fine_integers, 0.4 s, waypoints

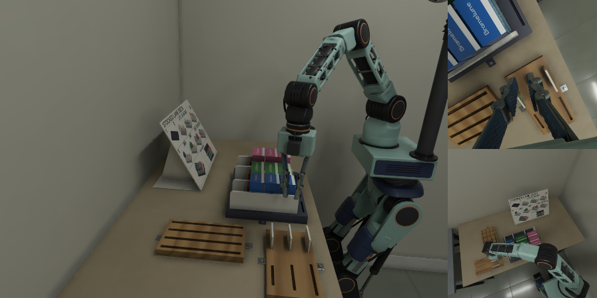R 404 428 134, -1 0 -100, -96 27 1, 19. Base. Camera 514 1277 570, 10 -93 -35, -99 -11 2
40418,42781,13405,18986,-24947,-111,1941,0,0,0

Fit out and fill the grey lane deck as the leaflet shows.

40386,49152,9710,21981,-22474,-232,1941,-44,49,0
